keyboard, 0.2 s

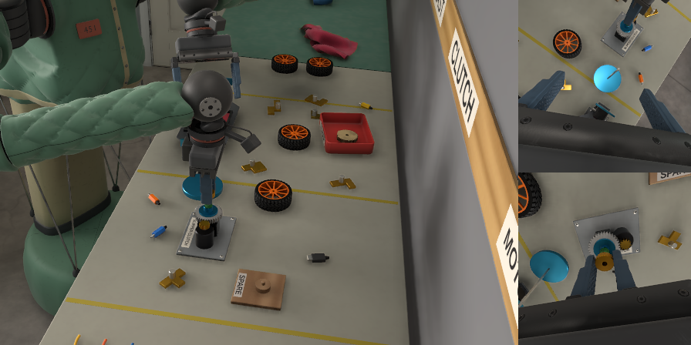R -66 702 918, 0 100 0, -12 0 -99, 24. L -78 602 1122, 15 83 -53, -96 0 -27, 110. Camera 1646, 3 58 82, 100 -4 0

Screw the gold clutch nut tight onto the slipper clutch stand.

R> f4 x5
